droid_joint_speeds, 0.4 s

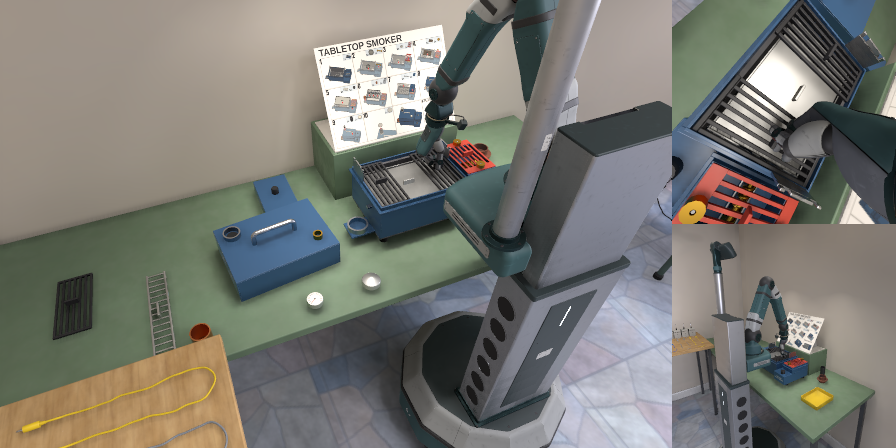R joints -14 18 138 19 -69, 373 52 159, 0 -58 -82, 15 80 -57, 0, tips 40 64 112, 22 49 122, 5 41 112. Torso joints 649. Base. Camera -556 714 960, 68 -24 -69, -35 -93 -3

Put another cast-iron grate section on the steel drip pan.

[0.01, 0.00, 0.00, 0.00, -0.01, 1.00, 0.092, -0.091, 0.018, -0.007, -0.013, -0.009, 0.000, 0.000, 0.000, 0.000, 0.000, 0.000, 0.000]
